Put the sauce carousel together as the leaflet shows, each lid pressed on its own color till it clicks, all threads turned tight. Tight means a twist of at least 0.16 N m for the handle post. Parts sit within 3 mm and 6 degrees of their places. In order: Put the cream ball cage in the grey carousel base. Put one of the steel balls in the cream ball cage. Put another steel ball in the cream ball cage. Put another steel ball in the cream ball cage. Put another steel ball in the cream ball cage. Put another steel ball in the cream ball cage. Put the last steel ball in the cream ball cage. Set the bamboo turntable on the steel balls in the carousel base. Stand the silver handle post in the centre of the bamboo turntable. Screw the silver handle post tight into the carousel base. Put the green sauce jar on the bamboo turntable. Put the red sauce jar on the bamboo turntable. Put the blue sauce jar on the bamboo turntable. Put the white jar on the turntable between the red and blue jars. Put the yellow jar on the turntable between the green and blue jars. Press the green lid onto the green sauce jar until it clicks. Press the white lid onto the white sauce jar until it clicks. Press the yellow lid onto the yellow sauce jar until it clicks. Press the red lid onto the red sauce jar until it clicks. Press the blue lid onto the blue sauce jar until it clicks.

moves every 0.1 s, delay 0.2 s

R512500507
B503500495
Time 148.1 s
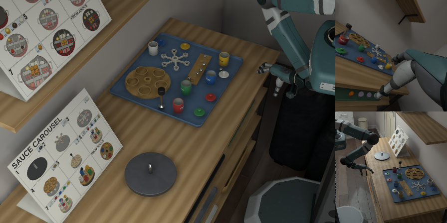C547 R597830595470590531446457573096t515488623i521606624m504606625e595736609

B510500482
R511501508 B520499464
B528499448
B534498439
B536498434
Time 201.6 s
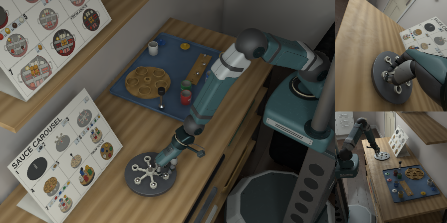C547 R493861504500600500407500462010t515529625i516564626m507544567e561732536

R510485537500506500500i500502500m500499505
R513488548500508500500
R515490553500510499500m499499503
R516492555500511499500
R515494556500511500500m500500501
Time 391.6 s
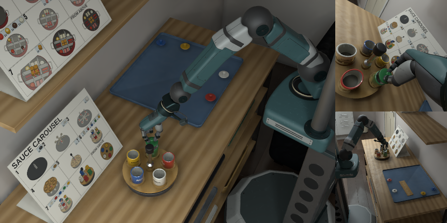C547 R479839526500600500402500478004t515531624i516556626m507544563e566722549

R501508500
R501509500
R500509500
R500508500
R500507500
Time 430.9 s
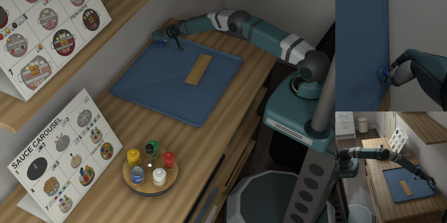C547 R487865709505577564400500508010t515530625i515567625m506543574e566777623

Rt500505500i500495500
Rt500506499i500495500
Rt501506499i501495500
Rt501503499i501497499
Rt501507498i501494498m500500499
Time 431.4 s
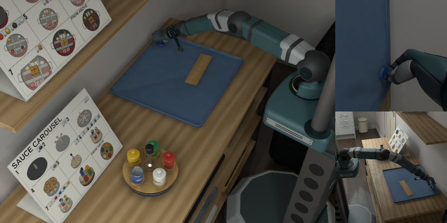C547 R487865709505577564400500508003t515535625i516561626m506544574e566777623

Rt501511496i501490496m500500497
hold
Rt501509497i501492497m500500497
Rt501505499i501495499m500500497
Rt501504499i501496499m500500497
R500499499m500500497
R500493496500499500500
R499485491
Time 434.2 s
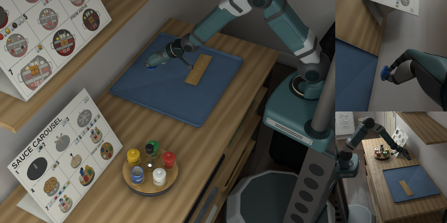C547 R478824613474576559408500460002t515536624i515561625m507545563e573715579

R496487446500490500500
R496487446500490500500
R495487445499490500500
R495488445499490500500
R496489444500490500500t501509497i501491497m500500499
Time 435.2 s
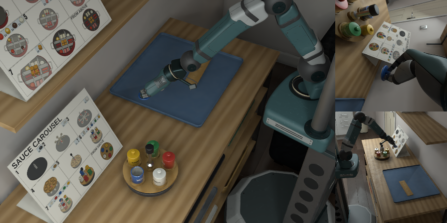C547 R473811555455577546429500429002t515536624i515561625m507545562e580709559

R496498443500490500500t501508497
R497501443500490500500t501507498i501492498
R497504444500490500500t501509497i501492498
R496508444499491500500t501510497i501491498
R496514446499491500500t501509497
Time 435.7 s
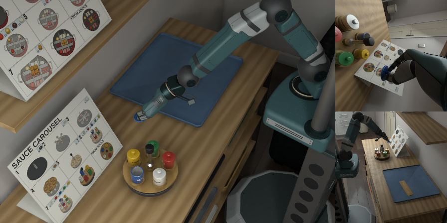C547 R471811526447577537443501418002t515536624i516561625m507545562e577712549

R497520448500492500500t501510497
R498528453500493500500i501490497
R498536460499494501500
R499541471499496501500
R500541483500497500500
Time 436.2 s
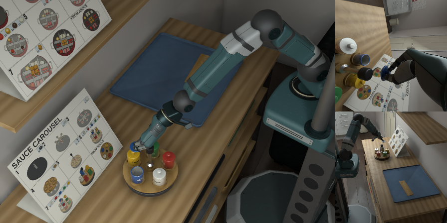C547 R468824500443577529455500411002t515536624i516561625m507545562e569722538

R501533491
R501524497t501508497i501491497
R501512499t501505498i501495498m500500501
Rt501504499i501496499m500500502
Rm500499503
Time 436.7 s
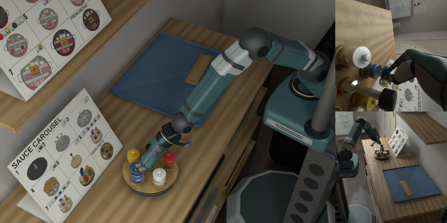C547 R468839496442577527457500410003t515535624i515561625m507545562e563732533

Rt500505499m500499503
hold
hold
R500503500499500502500
R500507501499500503500
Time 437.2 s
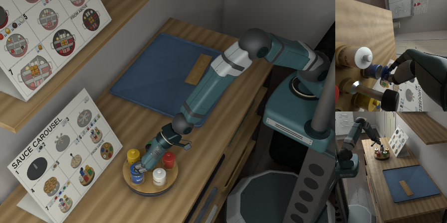C547 R468839496442577527457500409002t515535624i516562625m507544566e563732533

R501510501
R501510500
R500508500
R500507500
R500507500
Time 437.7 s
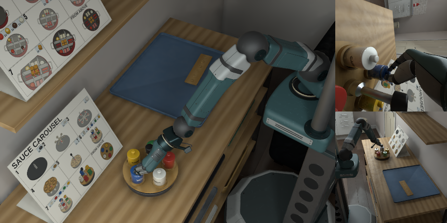C547 R468844496440576527458498409002t515535624i516562625m507544566e561735533

R501508500t501505499i500494499m500500501
Rt502506498i501493498
Rt503507498m500501499
Rt503508498i501492497m500501498
Rt503510497i501491497m500500497
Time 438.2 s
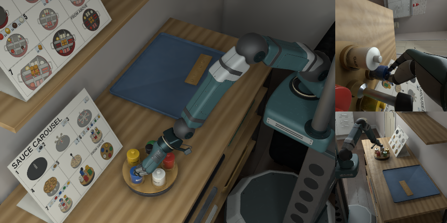C547 R468845496439575526458497409002t514535624i515561625m507544566e560736532

Ri502490497m500500498
Rt503508498i501492498
R501503501t501502499i500497499m500500501
R501500500t500499500i500501500
R500500500t500496500i500503500
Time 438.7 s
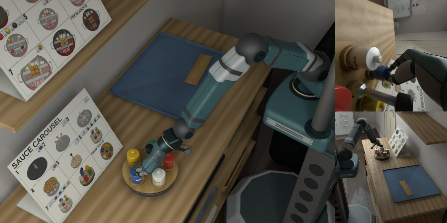C547 R468845496439575526458498409003t514536624i515562625m507545564e560735532

R500499500t500495500i500506500
R498493500t501480500i500518500m500499503
R496484498499501499500t501483500i500518500m500497504
R495472498498503496500t501489500i500509500m499499507
R496464499496505493500i499500500m499500506
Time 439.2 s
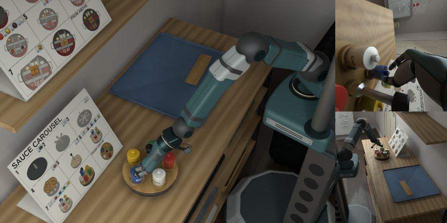C547 R467841495441576526457498410026t514520624i515577625m507543567e561734533

R502465502495508490500i500497500m499501505
R508470505494510488500
R512476507493511488500m500501501
R513481507492512488500
R514485507492512489500
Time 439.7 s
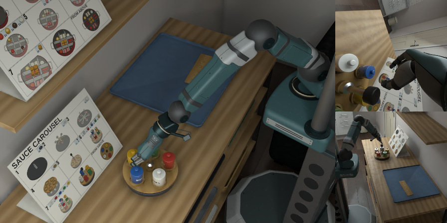C547 R470825497459588526444498417029t515517624i515577625m506543574e568723537

R515486508492513490500
R515488508492513491500
R515490508492513491500
R515491508492514492500
R515491509492514493500
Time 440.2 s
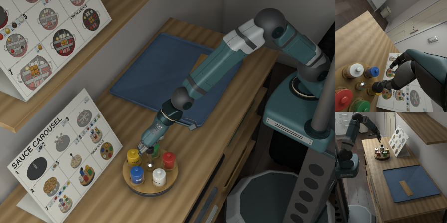C547 R479819500481596519426499433029t515517624i515577625m506544574e574717540

R516492509492514493500
R515493509492514494500
R514494508492513495500
R513495507493512496500
R510497505494509497500
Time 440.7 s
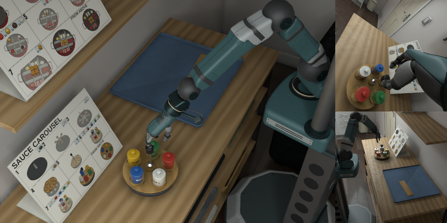C547 R488815504496600506411499454029t515517624i515577625m506544574e580711544

R506498504496506498500
R503499502
R501499501500501499500
hold
R500500500500500500500
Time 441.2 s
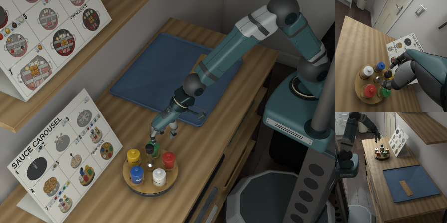C547 R491814506500600500407500464029t515517624i515577625m506544574e583709545

hold
hold
hold
hold
hold
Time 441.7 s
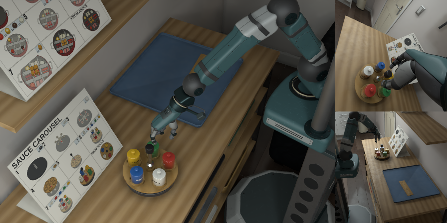C547 R491814505500600500407500464029t515517624i515577625m506544574e583709545

hold
hold
hold
hold
hold
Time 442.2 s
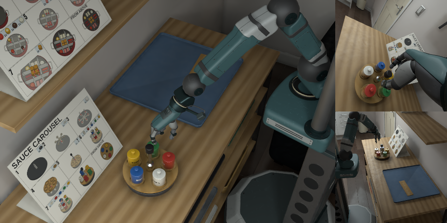C547 R491814505500600500407500464029t515517624i515577625m506544574e583709545

done
